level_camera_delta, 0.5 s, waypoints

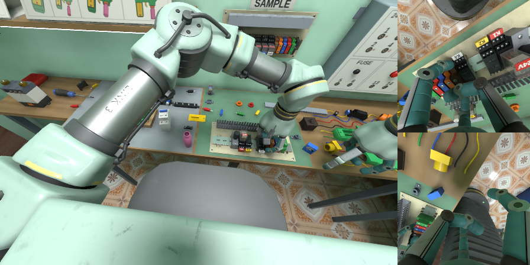R 432 390 177, 0 100 0, -13 0 -99, 78, tips 0 26 105, 50 29 147, -50 29 147. L 236 436 268, 0 100 0, -99 0 13, 45, tips 0 -27 106, 29 -13 149, -30 -12 149. Base. Head 7 55. Camera 471, 0 82 58, 100 0 0

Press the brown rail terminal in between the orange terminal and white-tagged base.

R500500500500500500501t500500501i500500500m500500500 L500516500500500500484t500500499i485502497m515502496 B500500500
